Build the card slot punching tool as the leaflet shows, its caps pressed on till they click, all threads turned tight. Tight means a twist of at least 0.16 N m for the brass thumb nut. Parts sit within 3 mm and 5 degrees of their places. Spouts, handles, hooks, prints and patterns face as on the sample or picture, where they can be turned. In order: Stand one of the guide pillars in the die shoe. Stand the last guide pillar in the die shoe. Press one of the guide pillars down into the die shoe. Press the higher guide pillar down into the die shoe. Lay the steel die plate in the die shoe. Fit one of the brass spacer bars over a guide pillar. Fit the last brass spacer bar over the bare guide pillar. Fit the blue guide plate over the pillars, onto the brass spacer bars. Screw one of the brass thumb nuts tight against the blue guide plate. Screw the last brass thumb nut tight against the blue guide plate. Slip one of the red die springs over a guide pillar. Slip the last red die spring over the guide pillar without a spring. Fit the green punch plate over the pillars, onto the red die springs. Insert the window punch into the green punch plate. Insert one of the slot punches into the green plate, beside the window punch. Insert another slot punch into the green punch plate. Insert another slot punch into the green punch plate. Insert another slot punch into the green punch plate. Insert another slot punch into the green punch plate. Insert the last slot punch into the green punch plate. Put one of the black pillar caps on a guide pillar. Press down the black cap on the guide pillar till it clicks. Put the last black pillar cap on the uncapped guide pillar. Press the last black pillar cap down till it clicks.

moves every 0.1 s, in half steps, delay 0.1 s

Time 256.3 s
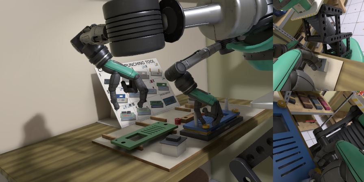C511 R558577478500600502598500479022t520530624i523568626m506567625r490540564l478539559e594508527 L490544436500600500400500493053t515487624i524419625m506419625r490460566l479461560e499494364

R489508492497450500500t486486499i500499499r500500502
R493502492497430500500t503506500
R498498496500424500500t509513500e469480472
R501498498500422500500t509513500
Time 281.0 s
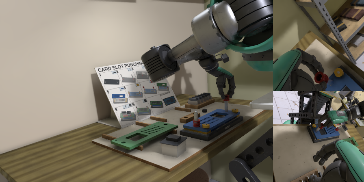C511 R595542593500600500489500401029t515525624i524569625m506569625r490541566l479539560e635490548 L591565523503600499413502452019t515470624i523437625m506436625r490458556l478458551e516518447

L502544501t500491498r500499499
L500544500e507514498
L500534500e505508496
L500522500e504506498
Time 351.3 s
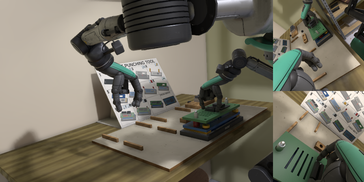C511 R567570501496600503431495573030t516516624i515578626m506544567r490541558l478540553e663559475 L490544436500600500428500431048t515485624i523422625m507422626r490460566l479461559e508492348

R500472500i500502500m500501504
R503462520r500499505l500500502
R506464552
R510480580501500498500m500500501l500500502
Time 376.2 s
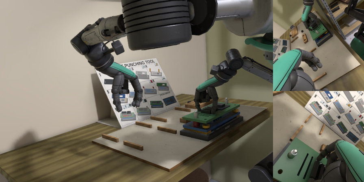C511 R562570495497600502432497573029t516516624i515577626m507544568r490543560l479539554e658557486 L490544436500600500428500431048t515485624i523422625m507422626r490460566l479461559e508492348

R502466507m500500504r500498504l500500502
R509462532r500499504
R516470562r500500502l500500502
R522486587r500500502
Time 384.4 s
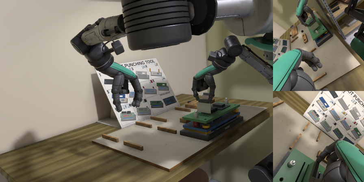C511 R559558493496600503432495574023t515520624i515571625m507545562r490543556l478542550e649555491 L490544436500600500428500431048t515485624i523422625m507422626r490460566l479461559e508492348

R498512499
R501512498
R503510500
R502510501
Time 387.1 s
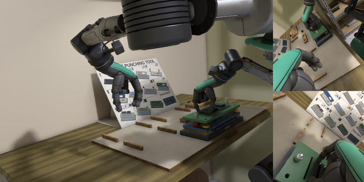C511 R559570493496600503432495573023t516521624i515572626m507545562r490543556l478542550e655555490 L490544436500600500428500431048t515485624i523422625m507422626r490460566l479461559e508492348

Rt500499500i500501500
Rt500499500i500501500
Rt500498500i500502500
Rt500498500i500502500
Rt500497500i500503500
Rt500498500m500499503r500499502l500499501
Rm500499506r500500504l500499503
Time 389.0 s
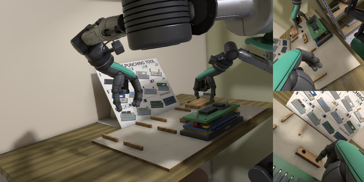C511 R568564525496600503432495573032t515515624i515579626m507544574r490540566l479539559e668547501 L490544436500600500428500431048t515485624i523422625m507422626r490460566l479461559e508492348

R531508609
R531508609501500498500
R532508610
R532506610
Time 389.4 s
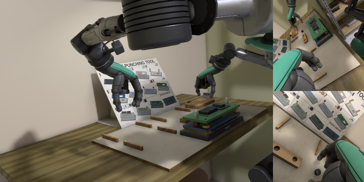C511 R575566548496600503432496573032t515515624i515579626m507544574r490540566l479539559e672542506 L490544436500600500428500431048t515485624i523422625m507422626r490460566l479461559e508492348

R532506607
R532508607
R532508607500500500500
R531506609
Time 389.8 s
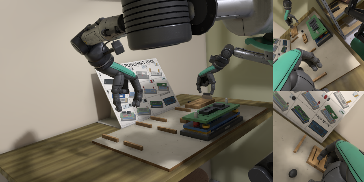C511 R581567569496600503432496573032t515515624i515579626m507544574r490540566l479539559e672539510 L490544436500600500428500431048t515485624i523422625m507422626r490460566l479461559e508492348

R531506609
R532508607
R532508604
R528506596501500498500
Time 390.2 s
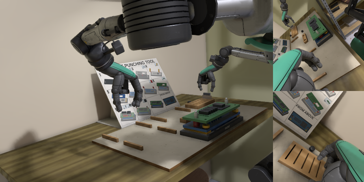C511 R588569592496600502432496573032t515515624i515579626m507544574r490540566l479539559e667534516 L490544436500600500428500431048t515485624i523422625m507422626r490460566l479461559e508492348

R521504571
R512504547
R504502521
R501500506
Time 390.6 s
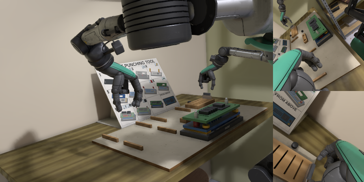C511 R593570608497600501432497573032t515515624i515579626m507544574r490540566l479539559e659529521 L489544436500600500428500431048t515485624i523422625m507422626r490460566l479461559e508492348

hold
hold
hold
R500514500
R501530498
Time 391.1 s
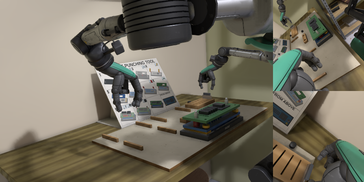C511 R593570609497600502432496573032t515515624i515579626m507544574r490540566l479539559e658529521 L490544436500600500428500431048t515485624i523422625m507422626r490460566l479461559e508492348

R500536497
R498532499
R500520500
hold
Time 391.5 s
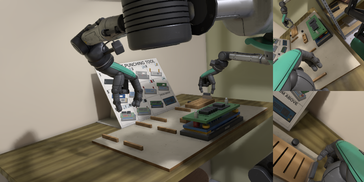C511 R593576608497600502432496573032t515515624i515579626m507544574r490540566l479539559e658530520 L490544436500600500428500431048t515485624i523422625m507422626r490460566l479461559e508492348

hold
Rt500503500i500497500
Rt500505500i500495500
Ri500494500
Rt500504500i500494499
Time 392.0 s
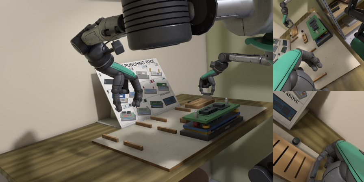C511 R593577608497600502432496573027t515518624i515575626m507544574r490540566l479539559e657531520 L490544436500600500428500431048t515485624i523422625m507422626r490460566l479461559e508492348

Rt500504500i500495499
Rt501500500i500498500
Rt501505499i501493499m500500499r500500499l500500499
Rt501511498i502488498m500500497r500500497l500500497
Rt500514498i502485497l501500497
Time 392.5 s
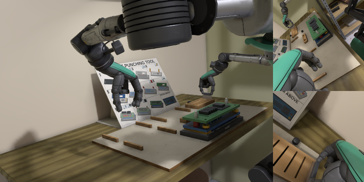C511 R593577608497600502432496573024t515519624i515573626m507544574r490540566l478539559e657531520 L490544436500600500428500431048t515485624i523422625m507422626r490460566l479461559e508492348

Rm500500497r500500497
Rt500514498i501485497m500500497r500500497l501501498
Rt501514497m500500497l501500498
Rm500500497r500500497l500500498
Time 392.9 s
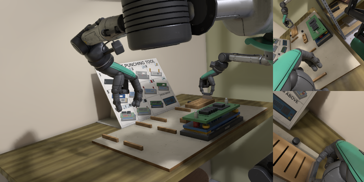C511 R593577608497600502432496573022t515520624i515572625m507544570r490540562l479540556e657531520 L490544436500600500428500431048t515485624i523422625m507422626r490460566l479461559e508492348

R500496500m500500497l500500498
R500480500m500500497r500501497l500500498
R499462494
R492446474m500500497r500501498l500501498
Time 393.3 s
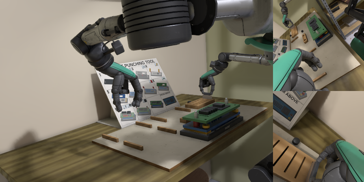C511 R593576608497600502432496573022t515520624i515572626m507544566r490540559l479540553e658530520 L490544436500600500428500431048t515485624i523422625m507422626r490460566l479461559e508492348

R484442448
R476454419m500501498r500501498
R470472400
R466484392
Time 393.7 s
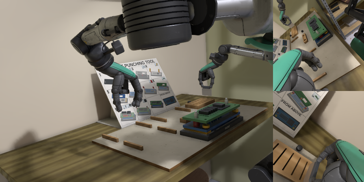C511 R590565599497600503432496573023t515520624i515571626m507544563r490541557l478541551e664531519 L490544436500600500428500431048t515485624i523422625m507422626r490460566l479461559e508492349

R466486392r499501499l500501500e531514479
R466486392
R466484392
R466484392
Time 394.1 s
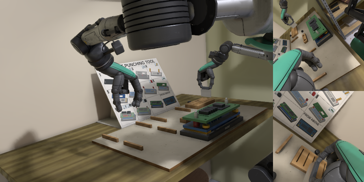C511 R582562573497600503432496573023t515520624i515571626m507545563r490543556l478542551e672536512 L490544436500600500428500431048t515485624i523422625m507422626r490460566l479461559e508492349

R466484392
R466484392
R465484393
R465484393
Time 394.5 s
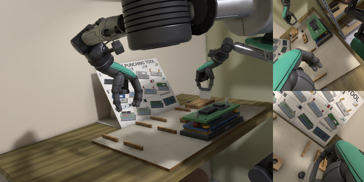C511 R576559553497600503432496573023t515520624i515571626m507545563r490543556l478542551e671539510 L490544436500600500428500431048t515485624i523422625m507422626r490460566l479461559e508492349

R467484395
R468484393
R466484392
R465482393498498499500
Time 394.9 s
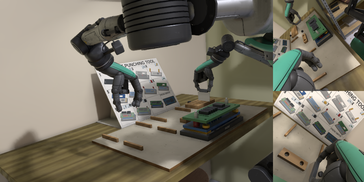C511 R569556530497600503432496573023t515520624i515571626m507545563r490543556l478542551e665544506 L490544436500600500428500431048t515485624i523422625m507422626r490460566l479461559e508492349

R467484395
R467484395
R467486395
R469498401
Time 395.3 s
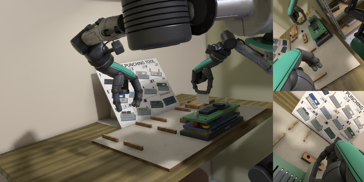C511 R561553508498600502431497573023t515520624i515571626m507545563r490543556l478542551e652549502 L490544436500600500428500431048t515485624i523422625m507422626r490460566l479461559e508492349

R475514413
R484528445
R494532478
R501522496e512500501
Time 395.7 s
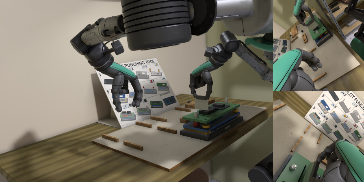C511 R556556490498600503431497573023t515520624i515571626m507545563r490543556l478542551e644552496 L489544436500600500428500431048t515485624i523422625m507422626r490460566l479461559e508492349

hold
hold
hold
hold
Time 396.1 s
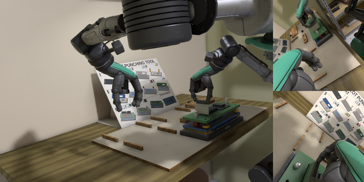C511 R556558490498600502431497573023t515520624i515571626m507545563r490543556l478542551e645552496 L490544436500600500428500431048t515485624i523422625m507422626r490460566l479461559e508492348

R499500502500500503500
hold
R500504500500500503500
R500508500
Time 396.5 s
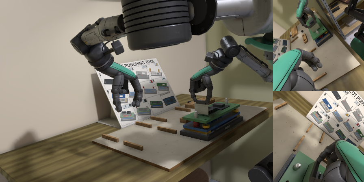C511 R556559490496600502431496573023t515520624i515571626m507545563r490543556l478542551e646552496 L490544436500600500428500431048t515485624i523422625m507422626r490460566l479461559e508492348

R500510500
R500510500
R502512501
R502512501
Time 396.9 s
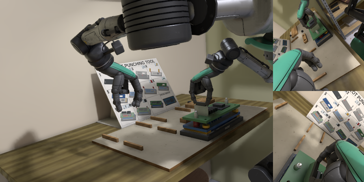C511 R555561490496600502431495573023t515520624i515571626m507545563r490543556l478542551e647552496 L490544436500600500428500431048t515485624i523422625m507422626r490460566l479461559e508492348

R500510500
R500510500
R500510500
R501510498
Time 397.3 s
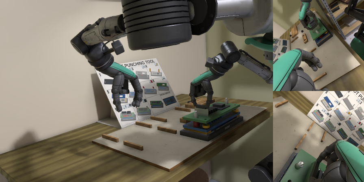C511 R556564490496600502431496573023t515520624i515571626m507545563r490543556l478542551e649552496 L490544436500600500428500431048t515485624i523422625m507422626r490460566l479461559e508492348

R501510498
R500510500
R500510500
R500510500
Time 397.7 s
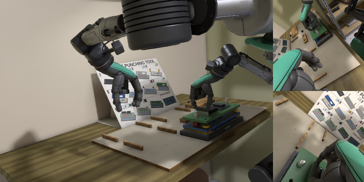C511 R556566490496600502431495573023t515520624i515571626m507545563r490543556l478542551e649553495 L490544436500600500428500431048t515485624i523422625m507422626r490460566l479461559e508492348

R502510501
R502510501
R500510500
R500510500
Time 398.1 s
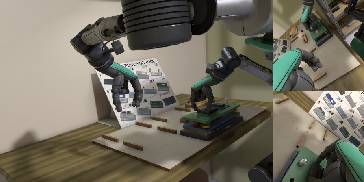C511 R556568490496600502431496573023t515520624i515571626m507545563r490543556l478542551e651553495 L490544436500600500428500431048t515485624i523422625m507422626r490460566l479461559e508492348

R500512500
R501510498
R501506498
R500498500
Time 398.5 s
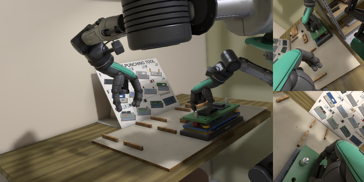C511 R556570490496600503432495573023t515521624i515572626m507545563r490543556l478542551e652553495 L490544436500600500428500431048t515485624i523422625m507422626r490460566l479461559e508492348

R500498500
hold
hold
hold
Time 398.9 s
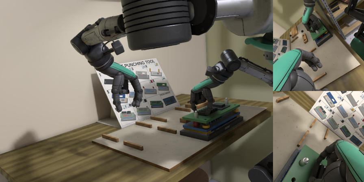C511 R556570490496600502431496573023t515520624i515572626m507545563r490543556l478542551e651553495 L490544436500600500428500431048t515485624i523422625m507422626r490460566l479461559e508492348

hold
Rt500508499i501492499
Rt500501500i500499500
Rt500499500i500501500
Rt500498500i500501500
Rt500498500i500502500
Rt500497500i500502500
Rt500497500i500503500
Rt500499500i500503500m500499504r500500503l501498502
Rm500499506r500499504l500499503
Rm500500506r500498507l501498505
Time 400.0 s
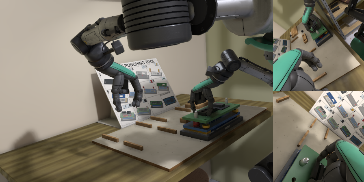C511 R556570490496600502431495573030t515516624i515577626m507545563r490542556l478541552e651553495 L490544436500600500428500431048t515485624i523422625m507422626r490460566l479461559e508492348

R500492500t500506500i500494499m499500508r500498508l501498507
R500474500t500505500
R504454511t500505500l500500503
R510440533500504500500i501497500m500500501
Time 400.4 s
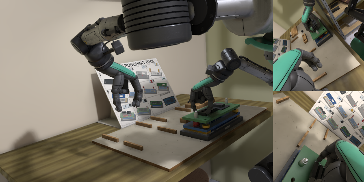C511 R556568490496600502431495573024t515520624i515573625m506544573r490540565l479539559e651553495 L490544436500600500428500431048t515485624i523422625m507422626r490460566l479461559e508492348

R517450560500506500500t501507499i501492499m500500499r500500498l500501498
R525484587501510498500t500499500i500500501m500500501r501500500l501500500
R530510600501510498500t500505499i500496499m501500500r500500499l501500499
R532522604500512500500t500498501i500503501m500500501r500500501l500500501
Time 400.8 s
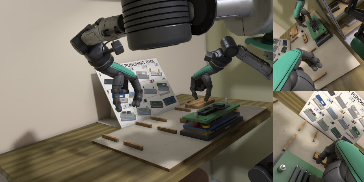C511 R560559505497600503435496576018t515524624i515570625m506543574r490540565l479539559e654550500 L489544436500600500428500431048t515485624i523422625m507422626r490460566l479461559e508492348

R532524604500512500500i500502500e552478524
R532524604500512500500
R532524604500512500500t500499500
R532526604501510498500
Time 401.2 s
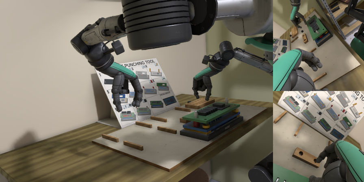C511 R567564527497600503442496581020t515523625i516571625m506543574r490540566l478539560e664545505 L490544436500600500428500431048t515485624i523422625m507422626r490460566l479461559e508492348

R532524604501510498500
R532524604500512500500
R529530597500512500500
R526542585500510500500
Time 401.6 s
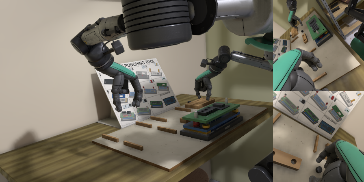C511 R572569546498600502448497585020t515522625i516571625m506543574r490540566l478539560e668543507 L490544436500600500428500431048t515485624i523422625m507422626r490460566l479461559e508492348

R519546562502506501500
R510544533503504500500
R504532511
R500516500
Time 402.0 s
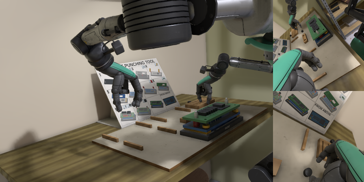C511 R577579560498600503452497588020t515522625i516571625m506543574r490540566l478539560e669542507 L490544436500600500428500431048t515485624i523422625m507422626r490460566l479461559e508492348

hold
hold
hold
R500514500
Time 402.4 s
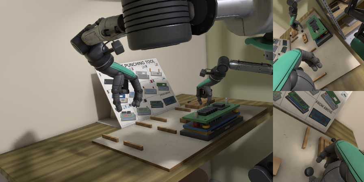C511 R577580560498600503452496588020t515522625i516571625m506543574r490540566l478539560e669543506 L490544436500600500428500431048t515485624i523422625m507422626r490460566l479461559e508492348

R500530500
R500536500
R500532500499500502500
R501520498
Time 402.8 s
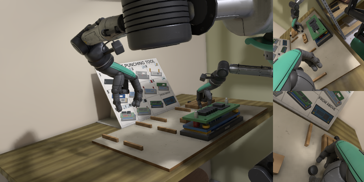C511 R576586560498600503452496588020t515522625i516571625m506543574r490540566l478539560e669544505 L490544436500600500428500431048t515485624i523422625m507422626r490460566l479461559e508492348

hold
hold
Rt500503500i499498500
Rt500509500i500492500
Rt500503500i500496500
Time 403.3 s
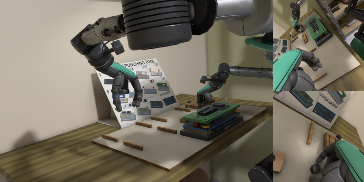C511 R576588560497600503452497588018t515524624i515571625m506543574r490540566l478539560e669544504 L490544436500600500428500431048t515485624i523422625m507422626r490460566l479461559e508492348

Rt500506499i500494499m500500499r500500499l501500499
Rt501510497i501491497m500500497r500500497l501500497
Rt501512497i501489497
Rm500500497r500500497l501500497
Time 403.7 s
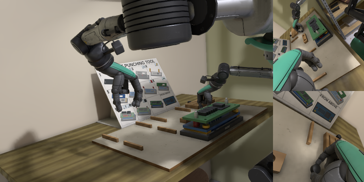C511 R576588560497600503452496588008t515531624i516564624m506543572r490540564l479539558e669544504 L490544436500600500428500431048t515485624i523422625m507422626r490460566l479461559e508492348

Rm500500497r500500497l501500498
Rm500500497l500500498
Rm500500497r500500497l500500498
Rm500500497l500500498
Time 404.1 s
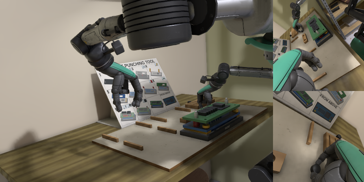C511 R576588560497600503452496588008t515531624i515564625m506544568r490540561l479539555e669544504 L490544436500600500428500431048t515485624i523422625m507422626r490460566l479461559e508492348

R500496500m500500497r500501497l500501498
R500482500
R498466496500498500500m500500497r500501498l500501498
R491446478500494500500e506486515
